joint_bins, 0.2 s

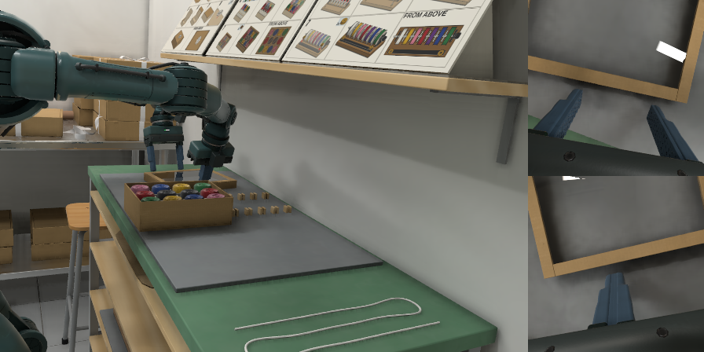R joints 87 12 -104 59 -69 62 -49, 573 -2 41, 1 35 -94, 100 -1 0, 0. L joints 82 38 -92 66 -75 72 -66, 572 210 39, -1 -34 -94, -100 0 1, 80. Torso joints 387. Base. Camera -95 -1114 369, 60 77 -22, 79 -60 9

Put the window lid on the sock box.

124 122 128 120 128 127 125 1 126 123 128 123 127 126 128 184 128 128 128 128
